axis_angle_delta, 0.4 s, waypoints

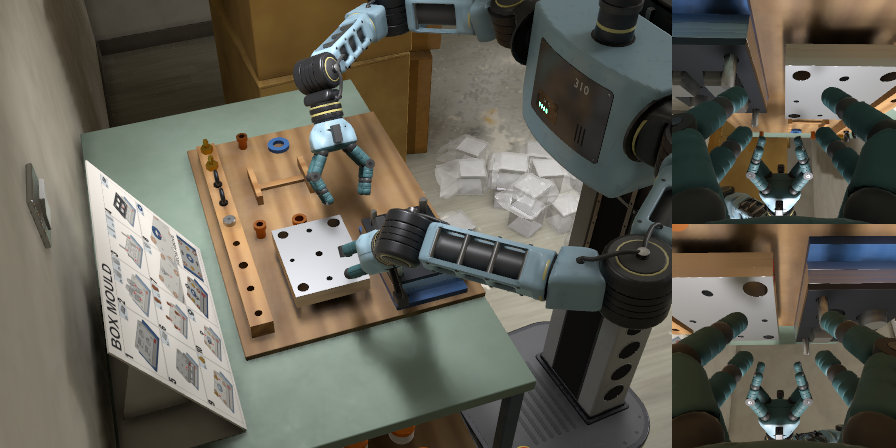R 477 -130 125, 4 63 -78, -100 8 1, 55, tips 18 -35 131, 19 36 131, -19 35 131, -19 -35 131. L 502 45 127, -7 -62 -78, 99 -10 -1, 56, tips 19 36 131, 19 -36 131, -19 -36 131, -19 36 131. Base. Camera 872 857 1037, -26 -68 -68, -92 38 -4

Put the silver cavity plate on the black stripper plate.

right position: 7.5 -1.7 -2.6; rotation: -0.90 -0.35 -0.24 1.1; gripper: 5.6; thumb: 0.0 0.0 0.0; index: 0.0 0.1 0.0; middle: 0.0 0.1 0.0; ring: 0.0 -0.1 0.0
left position: 6.6 -1.6 -2.9; rotation: 0.55 -0.54 0.64 1.4; gripper: 5.6; thumb: 0.0 0.0 0.0; index: 0.0 -0.1 0.0; middle: 0.0 -0.1 0.0; ring: 0.0 0.1 0.0
base: 0.0 0.0 0.0
